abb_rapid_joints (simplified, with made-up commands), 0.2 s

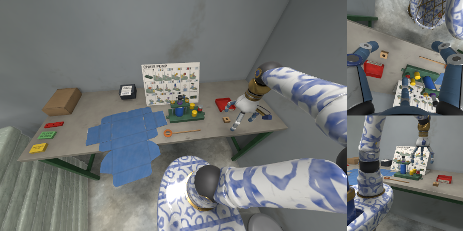R joints -53 -29 -75 115 -29 75 -90, 303 -231 217, 0 0 -100, 22 98 -1, 119, tips 0 -68 147, 58 34 147, -58 34 147. Torso joints 482. Base. Head -10 51. Camera 15 138 680, 61 -11 -78, -17 -99 0
MoveAbsJ [-52.7,-28.8,-75.2,115.0,-29.2,75.2,-89.6], v10, fine, tool0;
g_MoveTo 118.8;
Set_thumb [0.0,-67.7,146.5];
Set_index [58.3,33.6,146.8];
Set_middle [-58.2,33.6,146.8];
Set_torso [481.5];
Set_base [0.0,0.0,0.0];
Set_head [-9.8,51.4];

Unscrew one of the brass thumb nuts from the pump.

MoveAbsJ [-56.6,-22.3,-75.5,113.8,-22.6,73.6,-79.1], v300, fine, tool0;
g_MoveTo 102.9;
Set_thumb [0.0,-62.8,146.6];
Set_index [48.3,28.2,146.8];
Set_middle [-48.3,28.1,146.8];
Set_base [0.1,-0.1,0.0];
Set_head [-9.9,51.2];
